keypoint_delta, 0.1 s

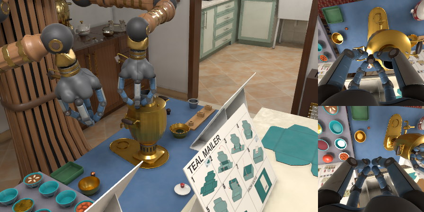R -232 464 853, 14 96 22, 97 -18 17, 13, tips 0 -16 179, 17 0 179, 0 17 179, -16 0 179. L -97 506 1060, -7 100 3, -7 -4 100, 28, tips 0 24 177, 24 0 178, 0 -24 178, -24 0 179. Base. Camera 1504, -1 45 89, 100 2 0

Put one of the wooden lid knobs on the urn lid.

R500500500505499501496501499t500500500i500500500m500500500r500500500 L501483501500500505500500496t500504501i502500500m500498500r498500500 B500500500
